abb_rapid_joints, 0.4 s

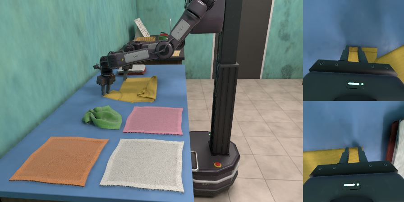R joints 20 0 -14 70 -14 -79 25, 575 -122 777, 17 1 -98, 6 -100 0, 27. L joints 35 5 -8 48 -37 -65 9, 639 163 776, 21 -13 -97, -53 -85 0, 26. Torso joints 785. Base. Camera 202 1423 1285, 11 -91 -41, -99 -10 -4
T_ROB_R: MoveAbsJ [20.1,0.0,-13.8,69.6,-14.5,-78.7,24.7], vmax, fine, tool0;
T_ROB_R: g_MoveTo 27.4;
T_ROB_L: MoveAbsJ [34.9,5.0,-8.3,48.3,-37.5,-64.6,9.3], vmax, fine, tool0;
T_ROB_L: g_MoveTo 26.2;
Set_torso [785.1];
Set_base [0.0,0.0,0.0];

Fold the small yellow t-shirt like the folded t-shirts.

T_ROB_R: MoveAbsJ [20.3,-0.1,-14.3,69.0,-14.2,-78.4,24.8], vmax, fine, tool0;
T_ROB_R: g_MoveTo 12.1;
T_ROB_L: MoveAbsJ [34.6,5.0,-8.8,48.2,-37.0,-64.2,9.3], vmax, fine, tool0;
T_ROB_L: g_MoveTo 12.3;
